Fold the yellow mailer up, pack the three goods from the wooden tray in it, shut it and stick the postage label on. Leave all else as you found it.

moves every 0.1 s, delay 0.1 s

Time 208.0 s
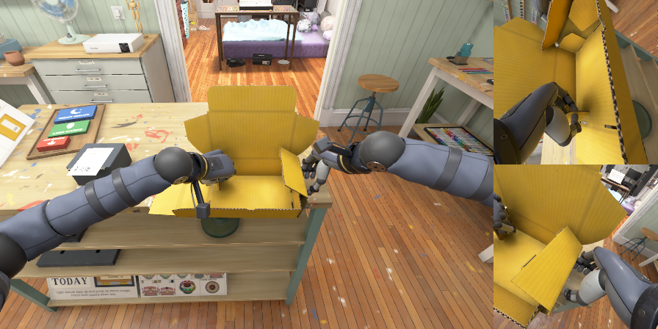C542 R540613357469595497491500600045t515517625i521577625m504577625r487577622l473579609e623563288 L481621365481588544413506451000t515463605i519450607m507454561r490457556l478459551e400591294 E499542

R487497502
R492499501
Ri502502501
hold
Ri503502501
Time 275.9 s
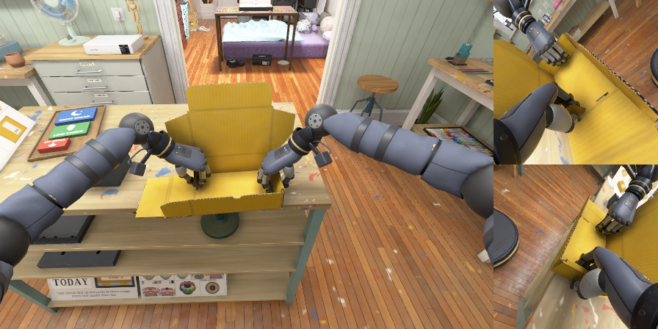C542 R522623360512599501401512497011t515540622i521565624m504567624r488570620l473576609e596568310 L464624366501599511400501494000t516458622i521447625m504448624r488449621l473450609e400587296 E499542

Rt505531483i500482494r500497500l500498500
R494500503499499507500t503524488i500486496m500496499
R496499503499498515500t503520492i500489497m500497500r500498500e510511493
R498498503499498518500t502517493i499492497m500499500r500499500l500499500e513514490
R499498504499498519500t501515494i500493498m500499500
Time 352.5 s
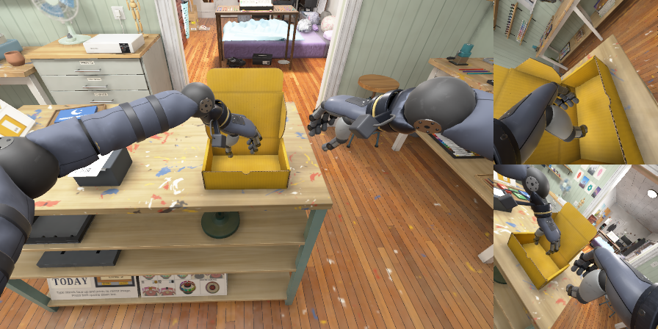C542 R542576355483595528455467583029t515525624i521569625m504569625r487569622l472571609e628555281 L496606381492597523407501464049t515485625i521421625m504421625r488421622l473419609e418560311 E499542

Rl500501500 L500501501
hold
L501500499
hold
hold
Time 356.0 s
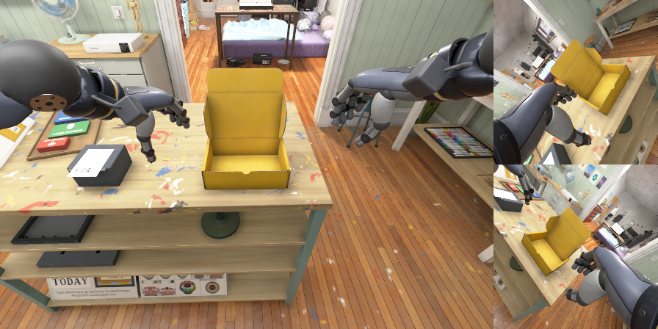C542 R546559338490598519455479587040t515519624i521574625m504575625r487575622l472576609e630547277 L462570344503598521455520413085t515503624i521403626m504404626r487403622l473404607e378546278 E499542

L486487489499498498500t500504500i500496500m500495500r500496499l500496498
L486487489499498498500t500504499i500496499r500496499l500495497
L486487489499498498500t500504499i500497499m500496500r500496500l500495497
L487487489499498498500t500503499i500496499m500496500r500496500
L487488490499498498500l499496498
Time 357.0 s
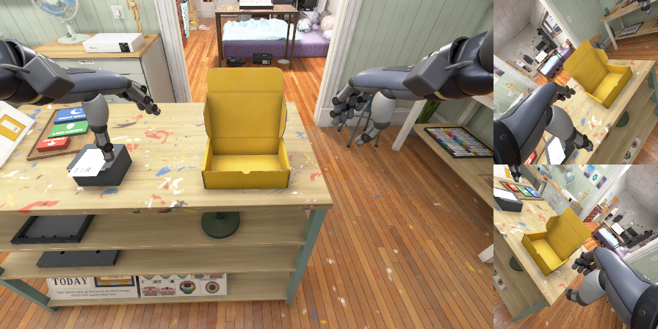C542 R546559338490598519455479587040t515519624i521574625m504575625r487575622l472576609e630547277 L451559335508598519462521410096t515512623i521394624m504394626r487393621l472396602e371544266 E499542

hold
R500499499 L500499499
R501498498 L500498498
R502498497 L500497497
hold
R500499499
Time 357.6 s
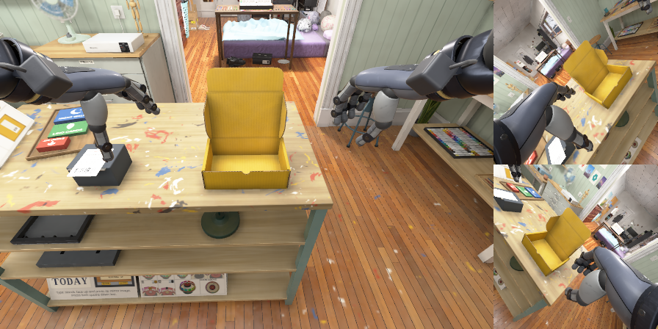C542 R547558337490598519455479587040t515519624i521574625m504575625r487575622l472576609e630547276 L451558334508598519462521410096t515512623i521394624m504394626r487393621l472396602e371544265 E499542

hold
hold
hold
R500499500 L500499499
R500493500e500491499 L500494499e500492499
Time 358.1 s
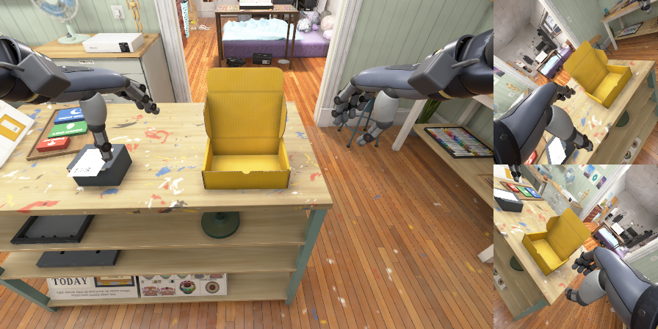C542 R547558337490598519455479587040t515519624i521574625m504575625r487575622l472576609e630547276 L451558334508598519462521410096t515512623i521394624m504394626r487393621l472396602e371544265 E499542

R500485500e500483499 L500486500e500484500
R500478499e500477499 L500478500e500478500
R500474499e499477501 L500473499e501476501
R501474500e499477501 L500473500e501477501
R500477500e499478501 L500477500e501478501
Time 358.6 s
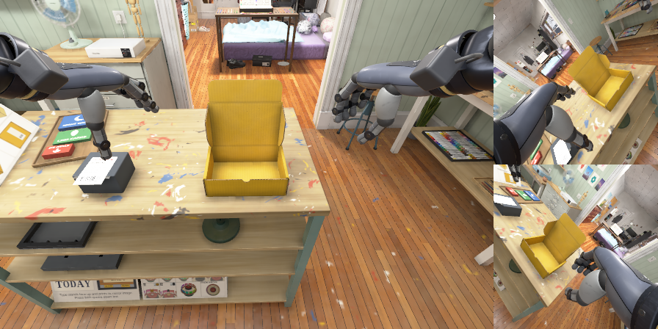C542 R547557337490598519455479587040t515519624i521574625m504575625r487575622l472576609e630547276 L451557334508598519462521410096t515512623i521394624m504394626r487393621l472396602e372545265 E499542

R500479500e500479500 L500479500e500479500
R500480500e500479500 L500480500e500479500
R500483500e501480499 L500482500e499479499
R500489499e501484499 L500488500e499484499
hold
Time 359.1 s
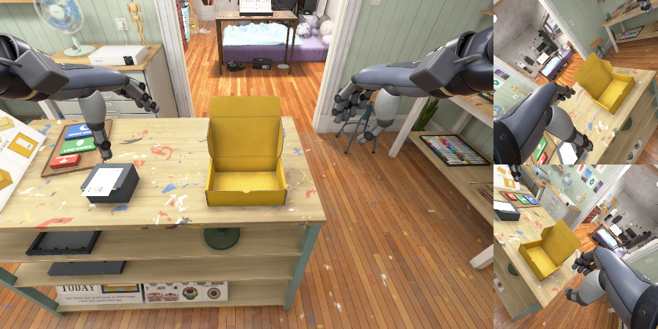C542 R547558337490598519455479587040t515519624i521574625m504575625r487575622l472576609e630547276 L451558334508598519462521410096t515512623i521394624m504394626r487393621l472396602e372545266 E499542

R500499500 L500500500
hold
hold
hold
hold
B500500503
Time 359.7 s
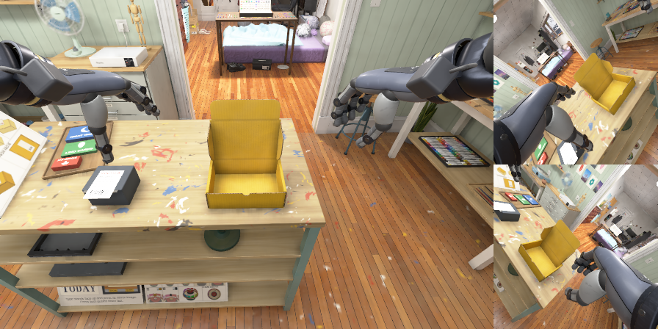C542 R547559337490598519455479587040t515519624i521574625m504575625r487575622l472576609e631547276 L451559334508598519462521410096t515512623i521394624m504394626r487393621l472396602e371545265 E499542

B500500510
B500500520
B500500530
R498500500 L498500499 B500500540
B500500548
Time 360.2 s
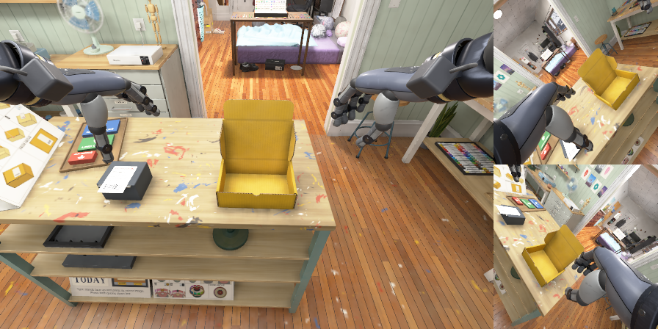C542 R547559337490598519455479587040t515519624i521574625m504575625r487575622l472576609e631547274 L451559334508598519462521410096t515512623i521394624m504394626r487393621l472396602e372545267 E499542

B500500555
R499499500 B500500562
B500500568
L499500499 B500500573
B500500576
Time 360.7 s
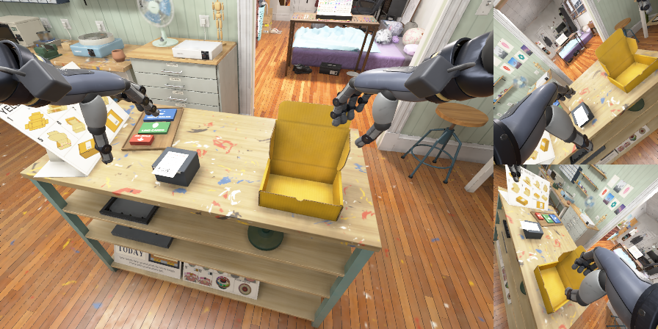C542 R546559337490598519455479587040t515519624i521574625m504575625r487575622l472576609e632547273 L451559334508598519462521410096t515512623i521394624m504394626r487393621l472396602e372545269 E499542

B500500580
B500500582
R500500500 B500500582
B500500581
B500500580
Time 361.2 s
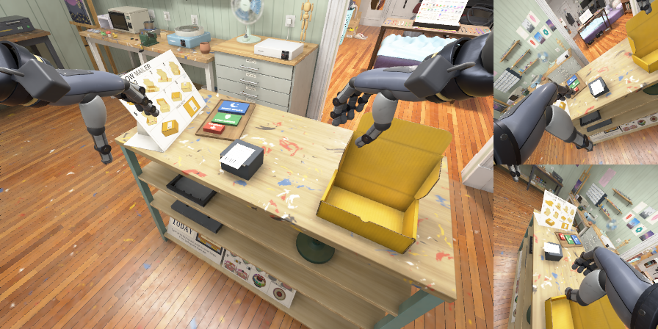C542 R546559338490598519455479587040t515519624i521574625m504575625r487575622l472576609e632547272 L451559333508598519462521410096t515512623i521394624m504394626r487393621l472396602e373545269 E499542

B500500578
B500500573
B500500568
B500500562
B500500555
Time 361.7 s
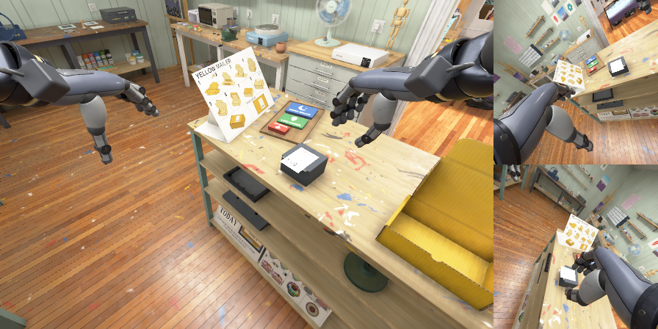C542 R546559338490598519455479587040t515519624i521574625m504575625r487575622l472576609e632547273 L451559333508598519462521410096t515512623i521394624m504394626r487393621l472396602e372545268 E499542

B500500547
R501500499 B500500539
L501499501 B500500530
B500500520
R502500500 L502500500 B500500510
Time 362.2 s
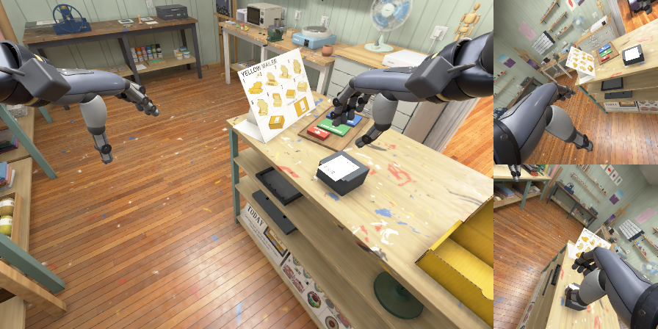C542 R546559337490598519455479587040t515519624i521574625m504575625r487575622l472576609e631547275 L451559334508598519462521410096t515512623i521394624m504394626r487393621l472396602e372545266 E499542

B502500503
B509500500
B520500500
B531500500
B541500500
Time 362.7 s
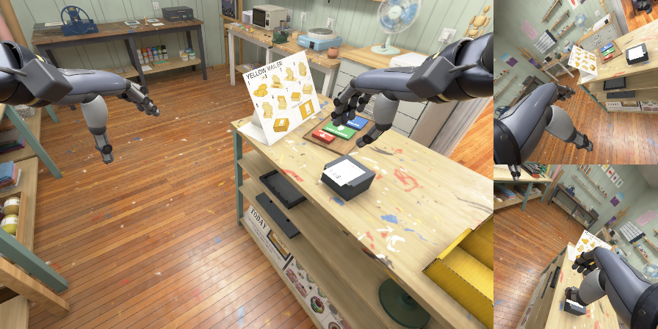C542 R547559338490598519455478587040t515519624i521574625m504575625r487575622l472576609e630547276 L451559334508598520462521410096t515512623i521394624m504394626r487393621l472396602e371545265 E499542

B550500500
B557500500
B562500500
B566500501
B568500501
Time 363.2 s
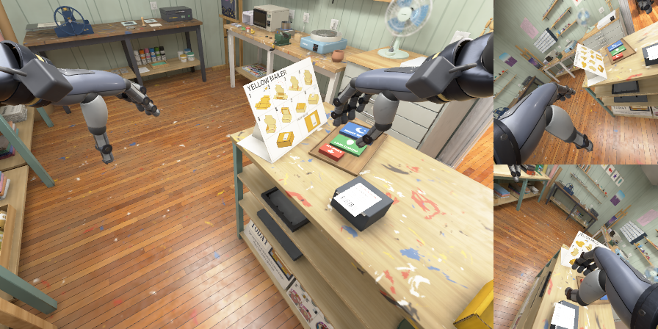C542 R547559337490598519455479587040t515519624i521574625m504575625r487575622l472576609e631547273 L451559334508598519462521410096t515512623i521394624m504394626r487393621l472396602e371545262 E499542

B568500501
R500500500 B566500501
B562500501
B557500501
B551500501
